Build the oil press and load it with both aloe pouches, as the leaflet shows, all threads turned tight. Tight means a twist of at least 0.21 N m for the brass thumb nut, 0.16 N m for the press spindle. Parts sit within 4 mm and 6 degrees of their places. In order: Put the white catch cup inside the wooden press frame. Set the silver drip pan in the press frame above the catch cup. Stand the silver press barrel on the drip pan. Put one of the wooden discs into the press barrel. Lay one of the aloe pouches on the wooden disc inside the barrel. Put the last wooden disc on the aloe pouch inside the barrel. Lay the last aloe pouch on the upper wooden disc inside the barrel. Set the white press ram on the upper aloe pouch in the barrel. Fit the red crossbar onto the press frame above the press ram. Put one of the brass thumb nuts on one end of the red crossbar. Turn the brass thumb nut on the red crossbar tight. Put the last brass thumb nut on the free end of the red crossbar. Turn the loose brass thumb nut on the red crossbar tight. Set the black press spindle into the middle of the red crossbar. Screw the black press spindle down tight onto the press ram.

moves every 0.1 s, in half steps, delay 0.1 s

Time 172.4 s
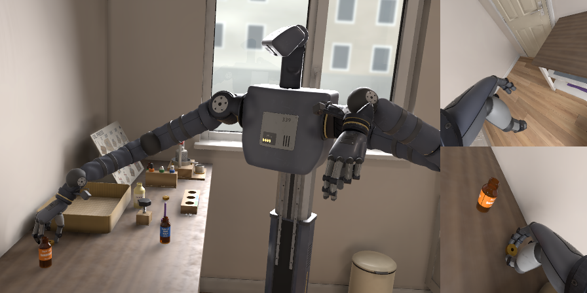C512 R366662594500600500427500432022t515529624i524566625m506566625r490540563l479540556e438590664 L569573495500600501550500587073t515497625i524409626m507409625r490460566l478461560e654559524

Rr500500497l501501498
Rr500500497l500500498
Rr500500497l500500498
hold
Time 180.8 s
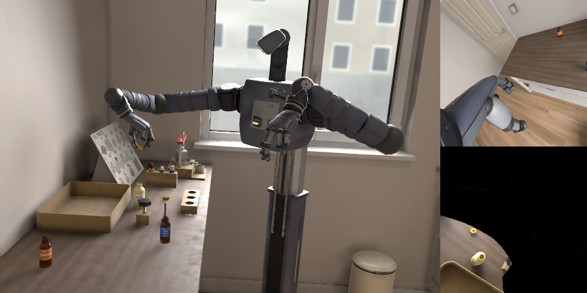C512 R423598695500600500600500499022t515529624i524566625m506566625r490543556l478542551e436564757 L535573577500600501571499571073t515497625i524409626m507409625r490460566l478461560e624559582

B500500417
B500500417
B500500419
B500500421
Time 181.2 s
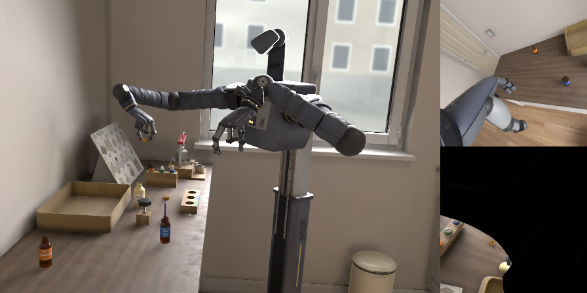C512 R424598732500600500597500474022t515529624i524566625m506566625r490543556l478542551e452564789 L502573589500600501586499551073t515497625i524409626m507409625r490460566l478461560e590559572

B500500424
B500500426
B500500430
B500500435
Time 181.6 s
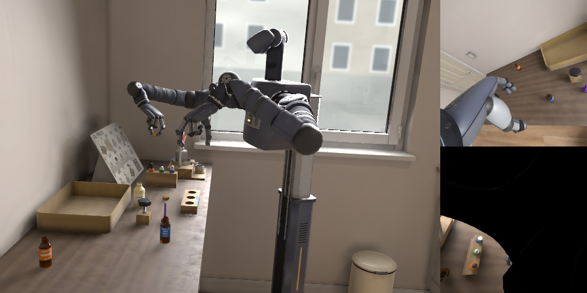C512 R432598764501600500588500453022t515529624i524566625m506566625r490543556l478542551e472564813 L476573607500600500595499530073t515497625i524409626m507409625r490460566l478461560e558559570

B500500440
B500500444
B500500449
L501500499 B500500455
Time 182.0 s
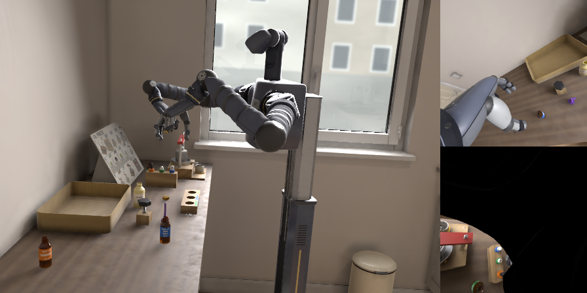C512 R443598786500600500579500439022t515529624i524566625m506566625r490543556l478542551e491564828 L460573624500600500599499513073t515497625i524409626m507409625r490460566l478461560e534559574

R500500497 B500500462
L503500497 B500500468
B500500475
B500500482
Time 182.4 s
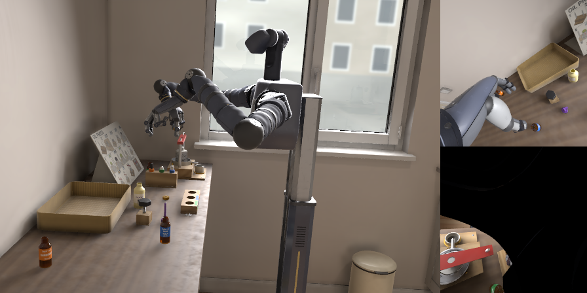C512 R452598798500600500572500431022t515529624i524566625m506566625r490543556l478542551e503564835 L452573635500600500600500503073t515497625i524409626m507409625r490460566l478461559e521559578

R500498497 B500500489
L500500497 B500500495
hold
L501500499
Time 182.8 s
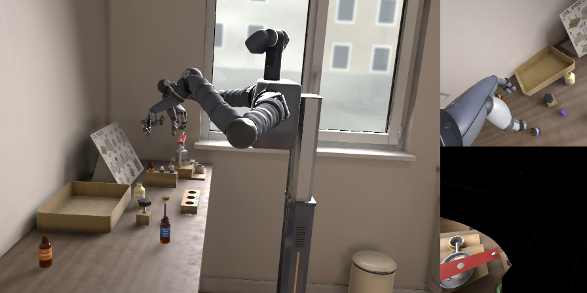C512 R453598800500600500571500429022t515529624i524566625m506566625r490543556l478542551e506564836 L450573637500600500600500501073t515497625i524409626m507409625r490460566l478461560e518559579

hold
hold
Rt500514496
hold
hold
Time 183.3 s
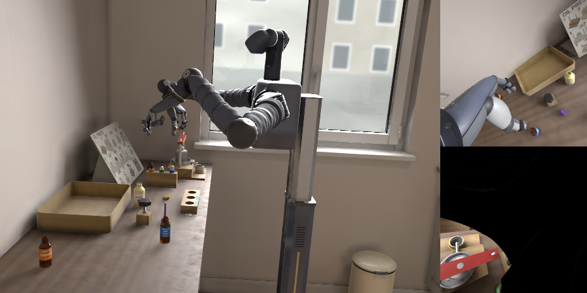C512 R453598800500600500571500429022t514529624i524566625m506566625r490543556l478542551e506564836 L450573637500600500600500501073t515497625i524409626m507409625r490460566l478461560e518559578

R506514509500502500500e510496507
R510530518e518492513
R511534523500502500500e521496513
R508530520499502501500e514500509
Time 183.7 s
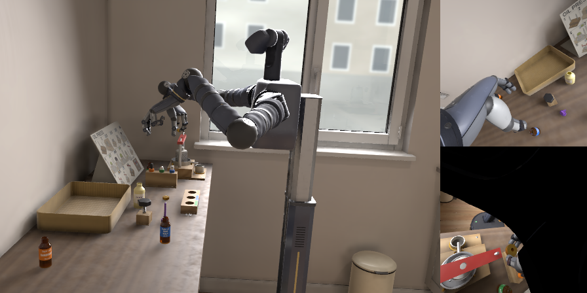C512 R455602803500600500570500429022t514529624i524566625m506566625r490543556l478542551e509563838 L450573637500600500600500501073t515497625i524409626m507409625r490460566l478461560e518559578

R506520511500502500500
hold
hold
hold
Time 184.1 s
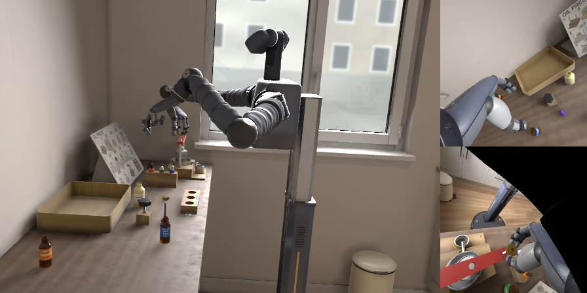C512 R455605805500600500569500428022t514529624i524566625m506566625r490543556l478542551e510563838 L450573637500600500600500501073t515497625i524409626m507409625r490460566l478461560e518559578

R501506501499500501500
R500516503
R500520503
R500520500
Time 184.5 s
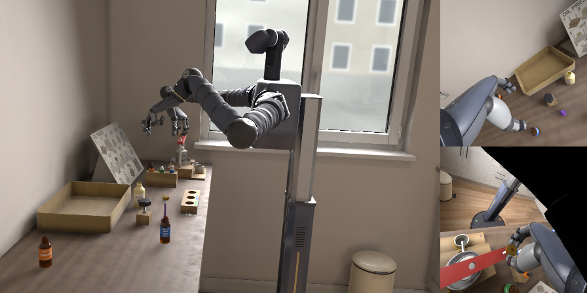C512 R455608805500600499569500428022t514529624i524566625m506566625r490543556l478542551e510564838 L450573637500600500600500501073t515497625i524409626m507409625r490460566l478461560e518559578

R500518500
R500516500
R501510499
hold
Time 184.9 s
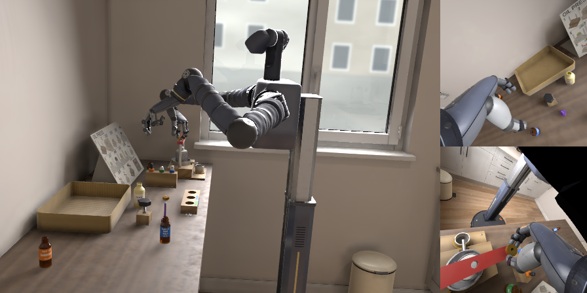C512 R455612805500600499569500428022t514529624i524566625m506566625r490543556l478542551e511565838 L450573637500600500600500501073t515497625i524409626m507409625r490460566l478461560e518559578

hold
hold
R500500500500532500500t502518495i499491498m500491497
R500500500500564500500t503526490i498486496m500487495
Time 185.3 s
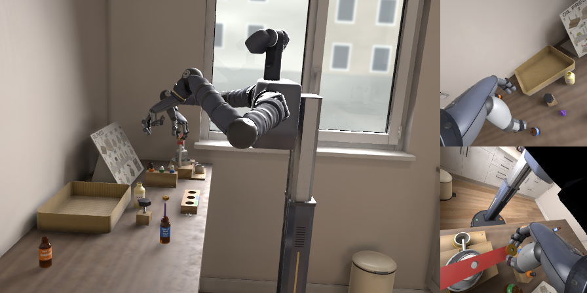C512 R455612805500600500562500422022t514529624i524566625m506566625r490543556l478542551e512565839 L450573637500600500600500501073t515497625i524409626m507409625r490460566l478461560e518559578

R503500500500588500500t504527490m499486495
R503500500500604500500t504528489i498485495m499485494
R503500500500612500500
R501500499500612500500
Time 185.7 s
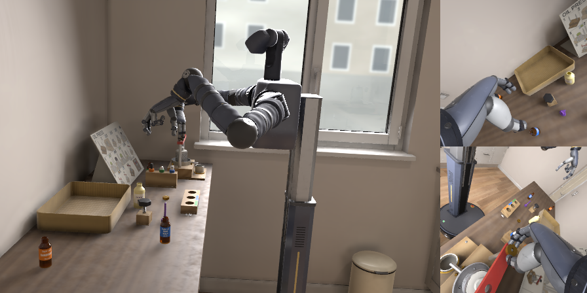C512 R456612805500600500493500400021t514530624i524565625m506566625r490543556l478542551e530559847 L450573637500600500600500501073t515497625i524409626m507409625r490460566l478461560e518559578

R501500499500604500500
R501500499501596501500
R500500500501586501500
R500500500500576500500
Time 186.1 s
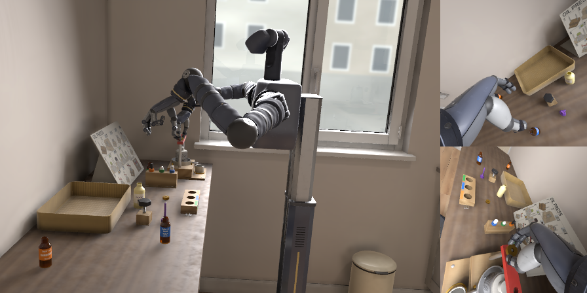C512 R456612805500600501428501431020t514530624i524564625m506566625r490543556l478542551e545549849 L450573637500600500600500501073t515497625i524409626m507409625r490460566l478461559e518559578

R500500500500570500500
R500502500500568500500t504525491i497488497m499486495r500500499
R501502499500570500500t504520494i498491498m500489496
R501502499500572500500t504521493i498490497
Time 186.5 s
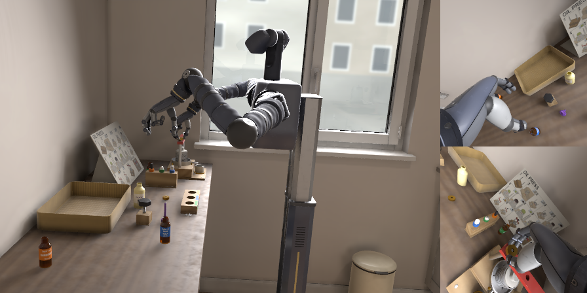C512 R456612804500600501403501476021t514530624i524564625m506566625r490543556l478542551e548547849 L450573637500600500600500501073t515497625i524409626m507409625r490460566l478461560e518559578

R500502500500574500500t504524492i498488496m500486495
R500502500499584499500t504527490i498486495m499485494
R500502500499598499500t505528489m499484493
R499502499501608499500e410566485
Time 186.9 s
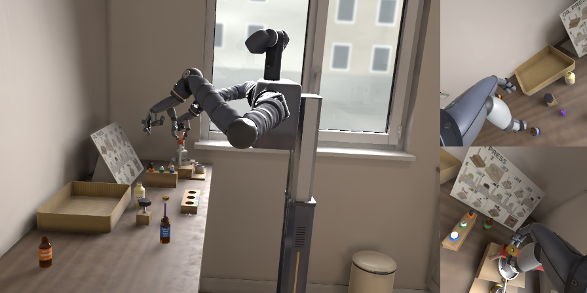C512 R456612804500600499407500538020t514530624i524564625m507566625r490543556l478542551e540554849 L450573637500600500600500501073t515497625i524409626m507409625r490460566l478461560e518559578

R499502499501610499500i497486495
R499500499501590499500
R501500499501564499500
R501500499500550497500e449524477
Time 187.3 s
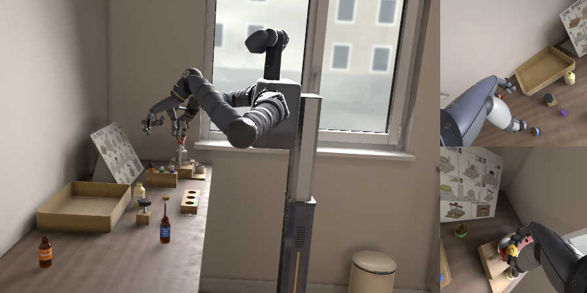C512 R456612804499600500450500587020t515530624i524564625m507566625r490543556l478542551e522566843 L450573637500600500600500501073t515497625i524409626m507409625r490460566l478461560e518559578

R501502499500548497500t504527490i498487496m498485494e452510480
R501502499500546497500e453482484
R500502497500548497500t503524491i498489496m499487494e451448487
R501502499499552499500t503526490i498487496m499485494e452436486
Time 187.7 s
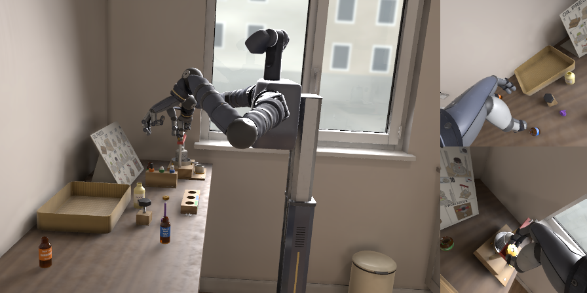C512 R455612804500600500484500599020t515530624i524564625m506566625r490543556l478542551e512561840 L450573637500600500600500501073t515497625i524409626m507409625r490460566l478461559e518559578

R501500499500554500500t503528489i498486495m499484493e458446483
R501500499500554500500e461456480
R500502500499560499500e463462480
R501500499499566499500t503525491i498487496m500486495e466470480
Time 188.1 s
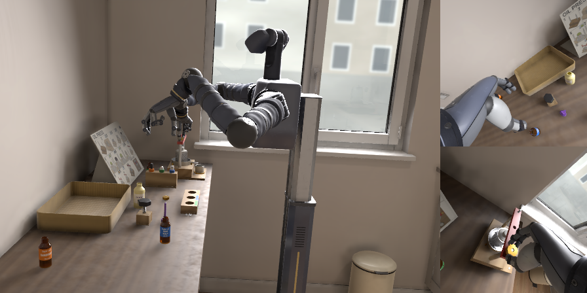C512 R455612804500600500527501596020t515530624i524564625m506566625r490543556l478542551e503551836 L450573637501600500600499501073t515497625i524409626m507409625r490460566l478461560e518559578

R501500499500548500500t501512497i499494499m500494498e476476484 Le501494499
R501500499500520500500t500499500i500501500m499500500
R501500499t500498500i500502500m500501500
Rt500498500i500503500m500503500
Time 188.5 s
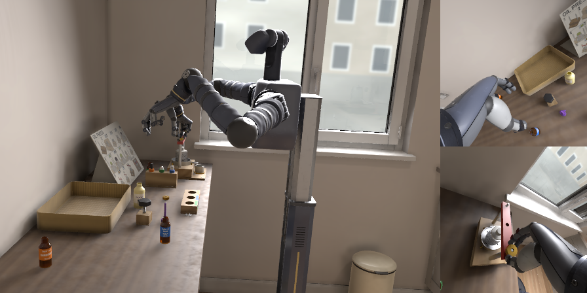C512 R455612804500600500547500588024t515528624i524566625m506567625r490543556l478542551e500548834 L450573637500600500600500501073t515497625i524409626m507409625r490460566l478461560e519559578

Rt500497500i500503500m500504500
Rt500494500i499505500m500505500r500499502l500499501
Rt500495500m500502500r500498506l501498505
R500500500500498500500r500499504l500499504
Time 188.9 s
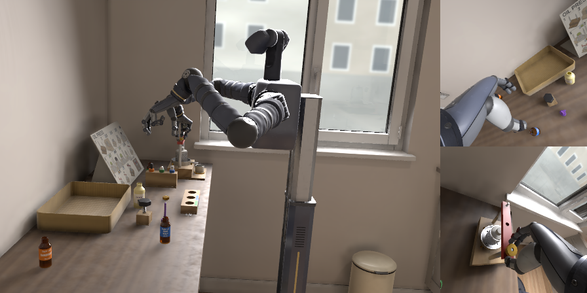C512 R455612804500600500547500588034t515523624i524571625m506572625r490542558l478541553e500548834 L450573637500600500600500501073t515497625i524409626m507409625r490460566l478461559e519559578

R500500500500476500500r500497504l500499503e507476504
R501500501500446500500r500498504l500500502
R501500501500418500500e537484523
R503500503500400500500l500500502
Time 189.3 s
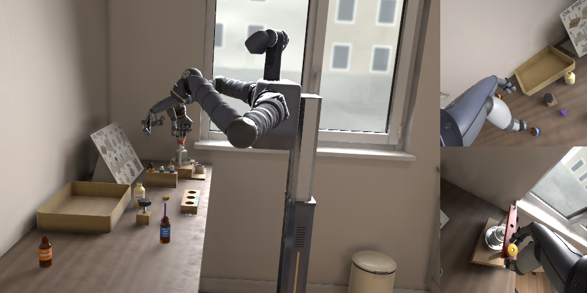C512 R455612804500600500511500599035t515522624i523572625m506571625r490539564l478540556e504544836 L450573637501600500600499501073t515497625i524409626m507409625r490460566l478461560e518559578

R503498503500392500500r500500502
R501500501500390500500l500500502
R501502501500390500500r500501501
R501500501499390501500r500501501l501500501
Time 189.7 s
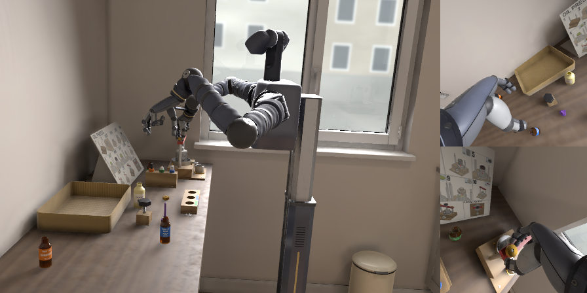C512 R456612804501600500435501576035t515522624i523572625m506571625r490540566l478540559e524547845 L450573637500600500600500501073t515497625i524409626m507409625r490460566l478461560e518559578

R501498501499396501500
R499498501499402501500l501499501
R499500501499408501500
R499500501499416501500
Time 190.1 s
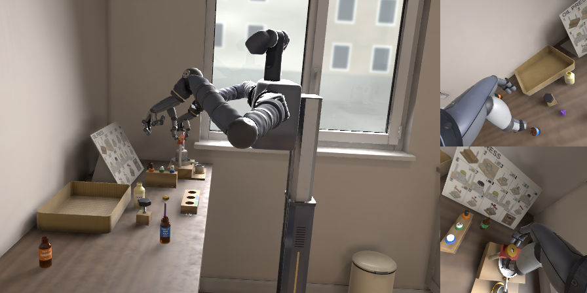C512 R456612804501600501401501510035t515522624i523572625m506571625r490540566l479539560e544551849 L450573637500600500600500501073t515497625i524409626m507409625r490460566l478461560e518559578

R497500503499422501500
R497500503500426500500
R499500501500426500500
R500500500499426501500
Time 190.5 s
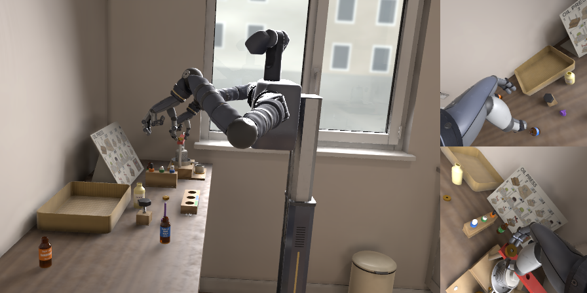C512 R456612805501600501411501454035t515522624i523572625m506571625r490540566l479539560e548552849 L450573637500600500600500501073t515497625i524409626m507409625r490460566l478461560e518559578

R499500501499424501500
R499500501500418500500
R499498499500412500500e438482494
R499498499500404500500 Le500504500
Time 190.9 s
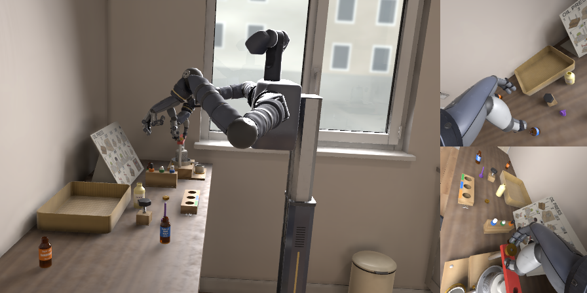C512 R455612805500600501453501412035t515522624i523572625m506571625r490540566l479539560e538550849 L450573637500600500600500501073t515497625i524409626m507409625r490460566l478461560e519558578

R500500497500394500500e408478481 Le497506503
R500500497499390499500
R499498499500392500500t500504500i500496500m501496500
R501502499500404500500i500495500m501495500e420492467
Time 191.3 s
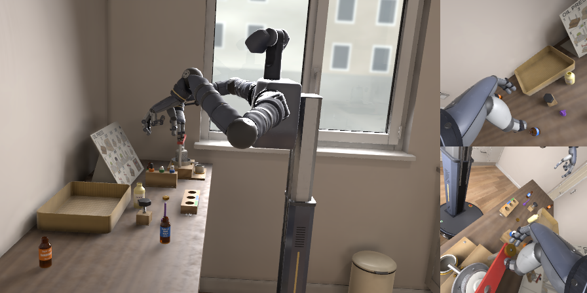C512 R455612804500600500531500405033t515522624i523571625m506570625r490540566l479539560e518546843 L450573637500600500600500501073t515497625i524409626m507409625r490460566l478461560e518559579

R500500500500424500500t500504500i500495500m500495500
R501498501500458500500t500504500i500495500m500495500
R501500501501486499500i500495500m500495500
Rt500504500i500501500m500495500
